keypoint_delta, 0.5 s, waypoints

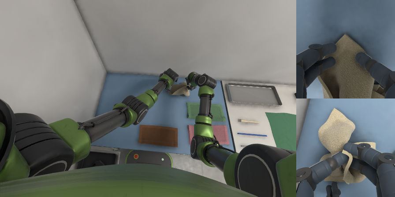R 293 794 509, 3 97 24, 44 20 -87, 0, tips 0 -5 141, 12 5 144, -12 7 144. L 163 857 534, 0 100 0, 43 0 90, 28, tips 0 23 145, 12 -21 146, -12 -22 146. Base. Head 6 63. Camera 1692, 0 89 45, 100 0 0

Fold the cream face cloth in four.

R500500500t500520487i500483491m500481490 L503519500503500505499500497t500500500i500500500m500500500 B500500500 E501500
